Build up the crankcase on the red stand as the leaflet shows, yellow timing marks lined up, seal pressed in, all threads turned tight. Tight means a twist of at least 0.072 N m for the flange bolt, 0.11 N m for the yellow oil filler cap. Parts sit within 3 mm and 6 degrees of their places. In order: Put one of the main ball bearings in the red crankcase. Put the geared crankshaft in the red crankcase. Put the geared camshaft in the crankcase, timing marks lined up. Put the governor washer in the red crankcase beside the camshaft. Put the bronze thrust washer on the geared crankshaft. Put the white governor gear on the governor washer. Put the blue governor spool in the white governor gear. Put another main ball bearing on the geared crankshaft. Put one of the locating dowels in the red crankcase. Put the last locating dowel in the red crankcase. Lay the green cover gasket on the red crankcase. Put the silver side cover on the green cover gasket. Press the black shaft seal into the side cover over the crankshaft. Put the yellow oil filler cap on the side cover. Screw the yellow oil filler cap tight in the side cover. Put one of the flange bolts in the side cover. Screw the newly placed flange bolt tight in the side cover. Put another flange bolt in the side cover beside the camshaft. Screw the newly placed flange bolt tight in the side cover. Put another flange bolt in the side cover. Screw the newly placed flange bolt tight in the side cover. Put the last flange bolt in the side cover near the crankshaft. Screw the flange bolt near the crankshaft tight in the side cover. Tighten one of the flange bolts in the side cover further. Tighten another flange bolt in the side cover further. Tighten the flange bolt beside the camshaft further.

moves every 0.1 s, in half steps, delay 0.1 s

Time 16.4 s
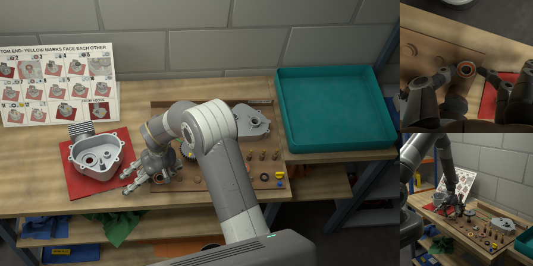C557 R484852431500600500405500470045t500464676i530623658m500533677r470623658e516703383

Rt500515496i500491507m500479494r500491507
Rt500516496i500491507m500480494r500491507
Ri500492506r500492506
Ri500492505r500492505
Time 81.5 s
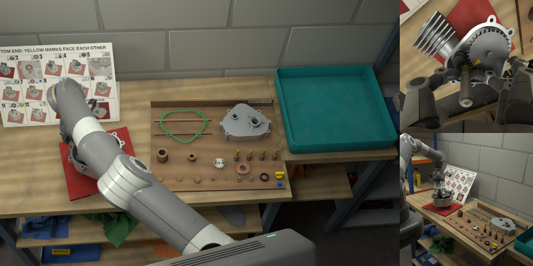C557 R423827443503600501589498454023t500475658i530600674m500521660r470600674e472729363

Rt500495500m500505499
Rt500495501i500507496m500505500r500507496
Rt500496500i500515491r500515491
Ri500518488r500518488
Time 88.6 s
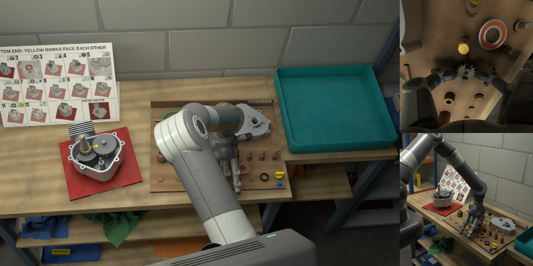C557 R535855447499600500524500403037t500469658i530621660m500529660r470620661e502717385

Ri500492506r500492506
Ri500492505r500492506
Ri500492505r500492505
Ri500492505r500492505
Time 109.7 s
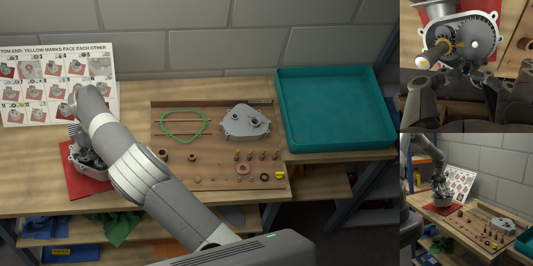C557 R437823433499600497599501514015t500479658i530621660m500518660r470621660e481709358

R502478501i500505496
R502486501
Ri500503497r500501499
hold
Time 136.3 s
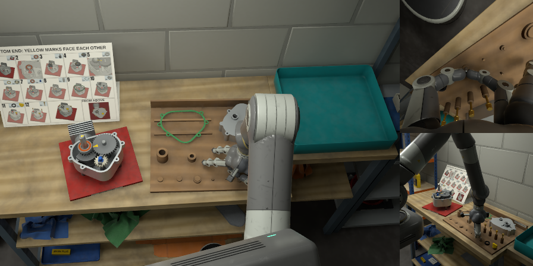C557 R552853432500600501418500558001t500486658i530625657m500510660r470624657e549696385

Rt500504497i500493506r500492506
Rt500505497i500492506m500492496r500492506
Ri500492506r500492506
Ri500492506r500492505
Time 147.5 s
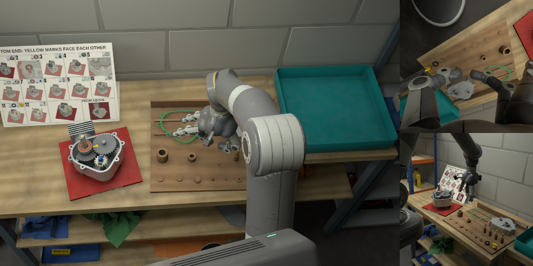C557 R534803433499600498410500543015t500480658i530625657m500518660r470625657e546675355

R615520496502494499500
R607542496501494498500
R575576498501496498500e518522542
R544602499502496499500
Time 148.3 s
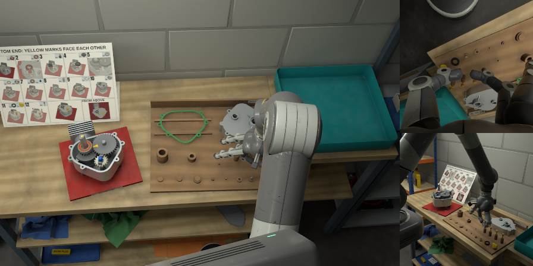C557 R563835432500600499407500538015t500480658i530625657m500518660r470625657e555688375

R496562499
R498542501
R498522501
hold
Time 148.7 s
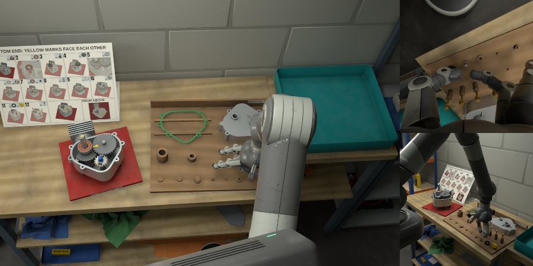C557 R563847432500600500407500538015t500480658i530625657m500518660r470625657e556694382

R498500499500500500500
hold
hold
hold
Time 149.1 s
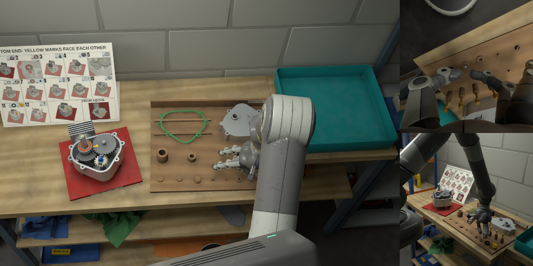C557 R562848432500600500407500538015t500480658i530625657m500518660r470625657e556694382

hold
R502510499
R503522497
R502524499500502500500
R500520500
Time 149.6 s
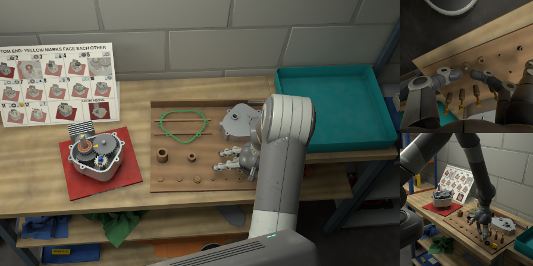C557 R563851432500600500408500538015t500480658i530625657m500518660r470625657e556696384

hold
hold
R500500500
hold
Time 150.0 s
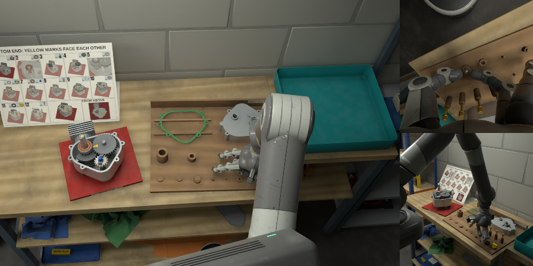C557 R563853432500600500408500539015t500480658i530625657m500518660r470625657e557697385

Rt500504500m500496500
Rt500505500m500495500
Rt500505500m500495500
Rt500504500m500495500
Rt500504500m500495500
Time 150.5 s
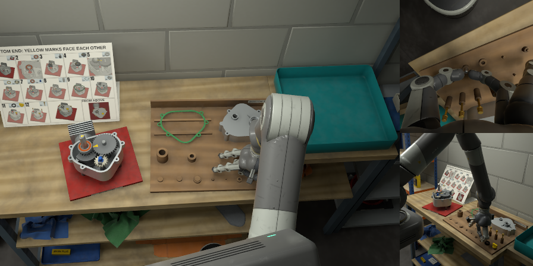C557 R563853432500600500408500539005t500485658i530625657m500513660r470625657e557697385

Rt500504500m500495500
Rt500504499m500496500
Rt500501498i500499501m500497498r500499501
Rt500502497i500495504m500495496r500495504
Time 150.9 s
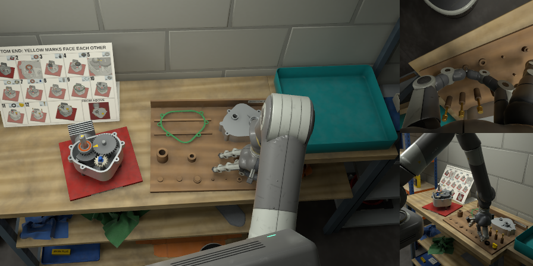C557 R563852432500600500408500539000t500487659i530625657m500510661r470625657e557697385

Rt500504496i500493506m500492494r500493506
R500498500i500492506m500493496r500492506
R500494500t500505497i500492506m500492496r500492506
R500490500i500492506r500492506
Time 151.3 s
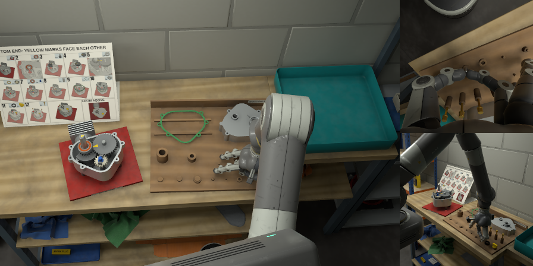C557 R563852432500600500408500539000t500486658i530617663m500510660r470617663e557696385

R500488500i500492505r500492505
R500486500i500492505r500492505
R500482500i500492505r500492505
R500478500i500492505r500492505
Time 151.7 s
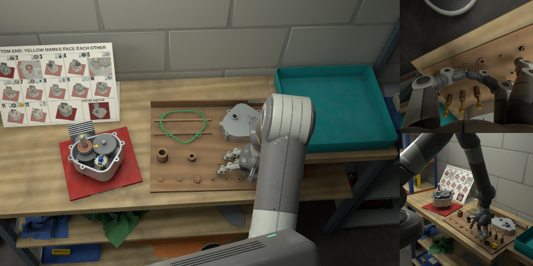C557 R563850432500600500408500539000t500486658i530607670m500510660r470607670e556694383

R500486500i500492504r500492505
R500496500i500493504r500494503
Ri500494503
hold
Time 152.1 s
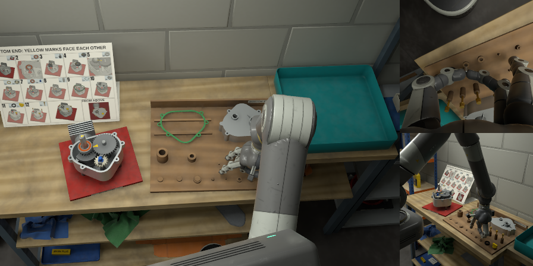C557 R563847432500600500408500539000t500486658i530598675m500510660r470598675e556693381

R498496499r500497501
R491482502500502500500
R481466503500504500500
R455458506500510500500
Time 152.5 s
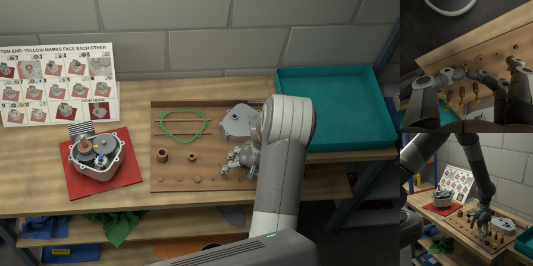C557 R561844433500600500408500540000t500486658i530595676m500510660r470595676e555691379

R428462512500516500500
R406470518500520500500
R393476521498524499500
R388478521498524499500
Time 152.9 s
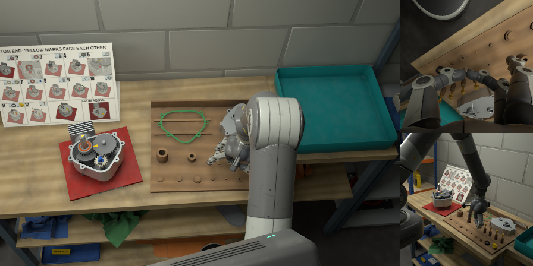C557 R544837435500600500414500551000t500486658i530595676m500510660r470595676e542688376

R385482520500524500500
R385482520500524500500e429508493
R385480520500524500500
R387480521500526500500
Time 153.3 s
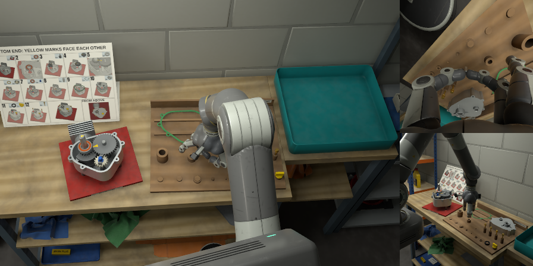C557 R519832440501600500426501567000t500486658i530595676m500510660r470595676e527690374

R387482521500526500500
R387482521499524502500
R387482521499524502500
R387480521500524500500
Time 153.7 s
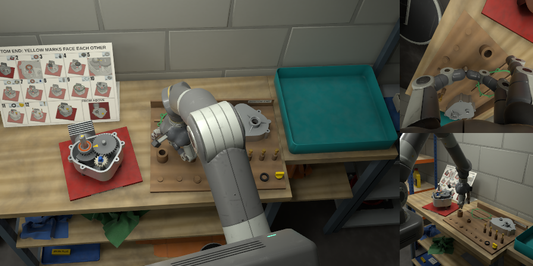C557 R493828444500600499441501580000t500486658i530595676m500510660r470595676e514695374

R387482521500524500500
R388482521502524501500
R393484521501524502500
R407490516499520502500
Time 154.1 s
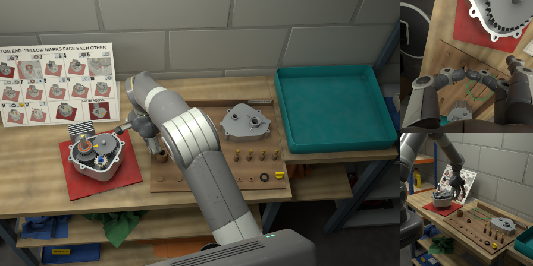C557 R468824449501600499457501590000t500486658i530595676m500510660r470595676e502703374

R424496513500516500500
R445506510502512501500
R467512508501508502500
R486510505
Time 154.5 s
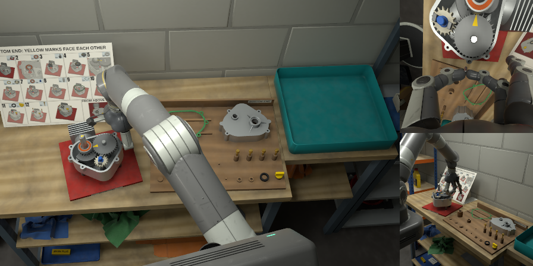C557 R453824451501600499468502595000t500486658i530595676m500510660r470595676e495711376

R498504501
hold
hold
hold
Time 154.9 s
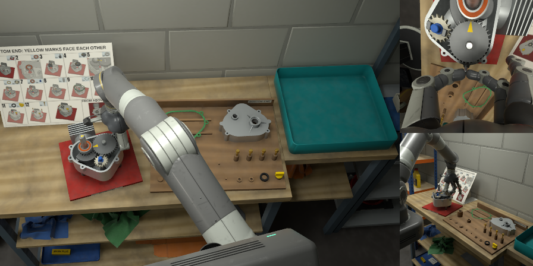C557 R452825452500600499469501595000t500486658i530595676m500510660r470595676e495711376

hold
hold
R500504500501500496500
R499508502500500492500
R498510501501500490500
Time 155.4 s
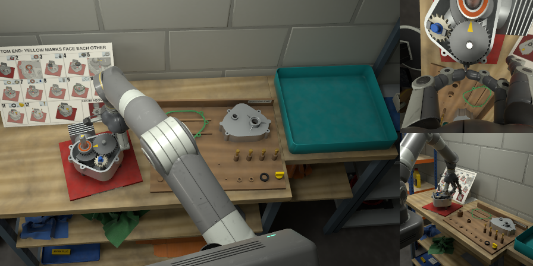C557 R452825452502600499469501595000t500486658i530595676m500510660r470595676e494712376

R497512503503500490500
R500512500
R500512500
R502516501
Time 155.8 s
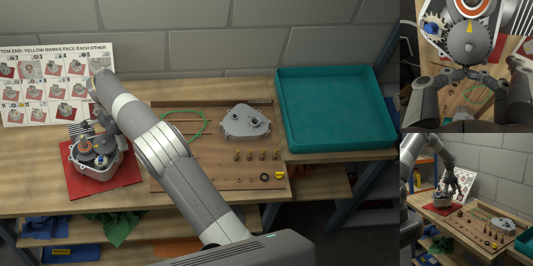C557 R451828452507600500469502595000t500486658i530595676m500510660r470595676e491715376

R502516501
R500510500
hold
hold
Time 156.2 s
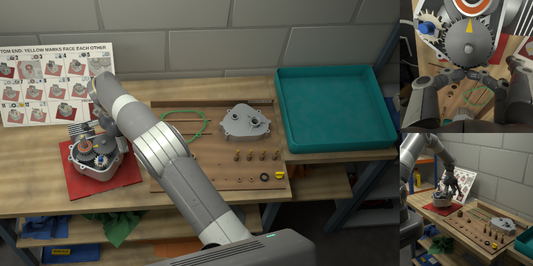C557 R452830452507600500469502595000t500486658i530595676m500510660r470595676e491716376

Rt500502499m500496498
Rt500501500m500499500
Rt500498500m500502500
Rt500497500m500503500
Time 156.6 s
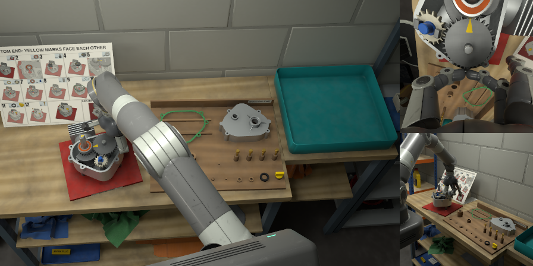C557 R451830452507600500469502595001t500486658i530595676m500510660r470595676e491716376

Rt500495500m500505500
Rt500494500i500508496m500507500r500509496
Rt500497500i500517491r500519490
Ri500520488r500522486
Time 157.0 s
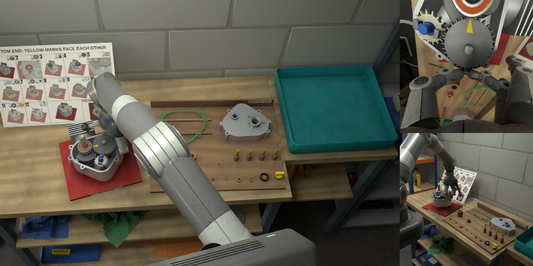C557 R451831452507600500469502595012t500481658i530599674m500516660r470600674e491716376

Ri500518487r500517487
Ri500512491r500511491
R500494500i500509493r500507494
R500486500r500505497
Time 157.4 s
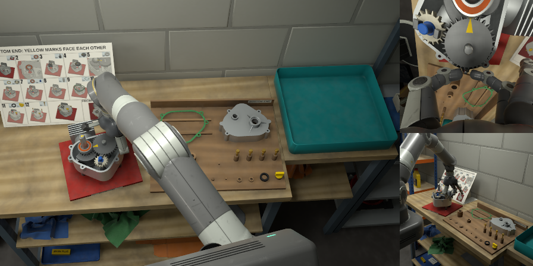C557 R451831452507600500469502595014t500480658i530621660m500518660r470621660e491716376

R502480501i500502498
R502478501
R500482500
Ri500503497
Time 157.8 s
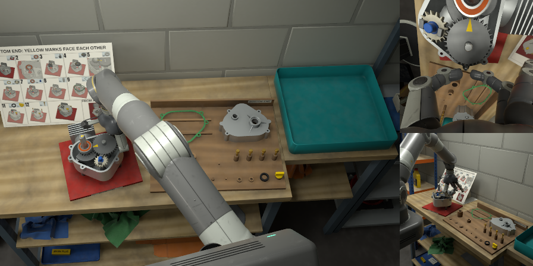C557 R452826452507600500469502595014t500480658i530622659m500518660r470624657e492714375

hold
hold
hold
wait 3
R514496504500514500500t500497500m500502500
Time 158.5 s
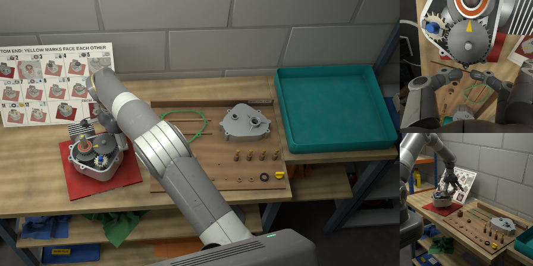C557 R451826452507600500469502595014t500480658i530622659m500518660r470624657e492714375

R526492509499530502500
R539494515499544502500t500498500m500502500e506496502
R551496518499554502500e505498504
R557500520499564502500
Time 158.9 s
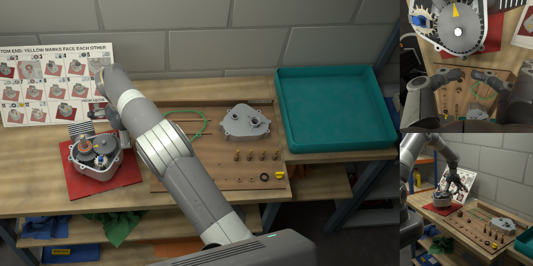C557 R460825455505600498500502600019t500478658i530622659m500520660r470624657e493713376

R565500522499572502500
R568500525499574502500
R568500525499574502500
R568500523501574502500
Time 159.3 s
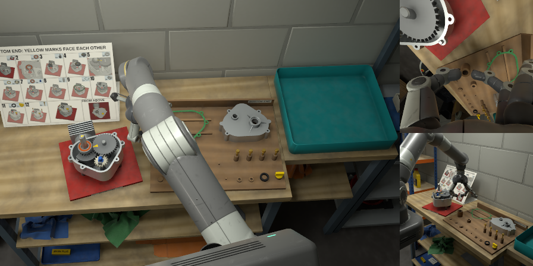C557 R474825460502600495554503584019t500478658i530622659m500520660r470624657e496712378

R566500522501574502500
R566500522501574502500
R568500523502574501500
R568500523502574501500
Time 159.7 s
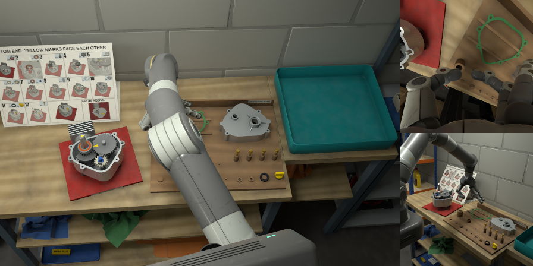C557 R489825466498600496592503540019t500478658i530622659m500520660r470624657e499712380

R566500522502574501500
R568500523502574501500
R566500524502574499500
R566504524502574499500
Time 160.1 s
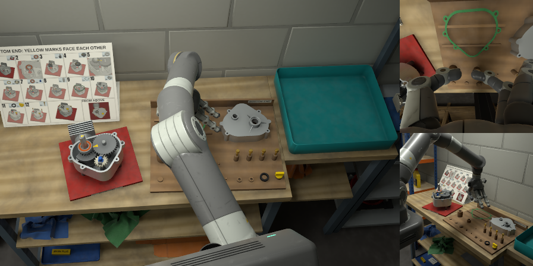C557 R504825471496600499598503483019t500478658i530622659m500520660r470624657e500714382

R565516522502572499500
R555550519502562499500
R544582514502548499500e486558527
R526592509502528499500
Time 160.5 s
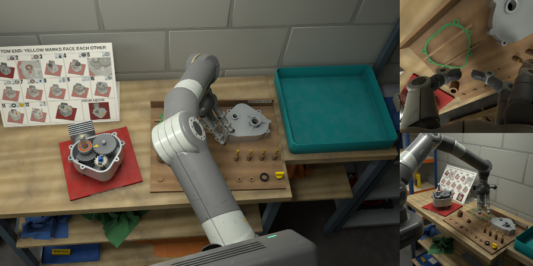C557 R516835475497600502579503439019t500478658i530622659m500520660r470624657e499722387

R508582502502510499500
R502562499
R498542499
R498522499
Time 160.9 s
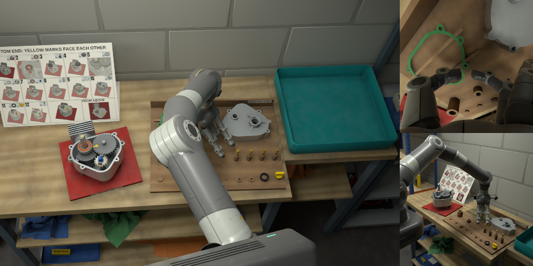C557 R517849476498600503576503436019t500478658i530622659m500520660r470624657e498731391

R500506500
hold
hold
hold
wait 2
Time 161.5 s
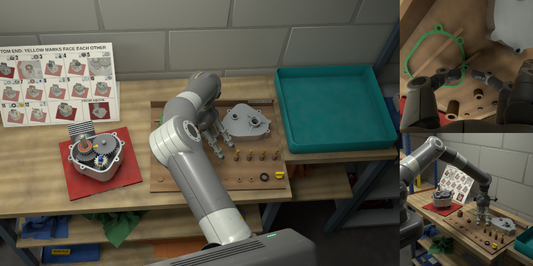C557 R517850476498600503577503436019t500478658i530622659m500520660r470624657e498731391

R499514502496500499500
R499526504493500496500
R499526504
R500514500
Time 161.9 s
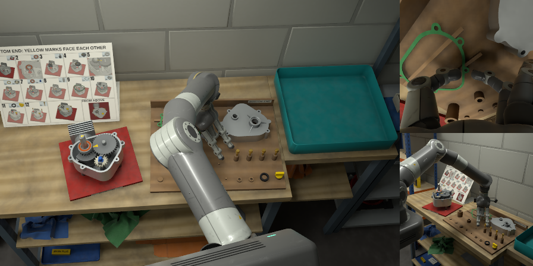C557 R517854476500600500577500436019t500478658i530622659m500520660r470624657e499736393

R506506493
R511502491
R513502489
R513500489
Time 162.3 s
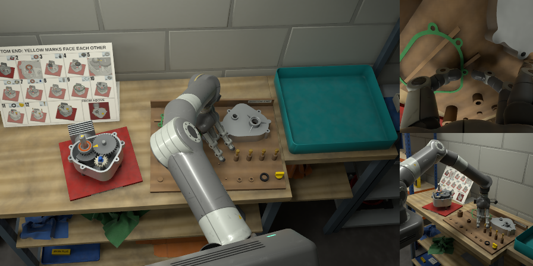C557 R519855475500600500577500436019t500478658i530622659m500520660r470624657e499735392

R513500489
R513500489
R511500489
R511500489
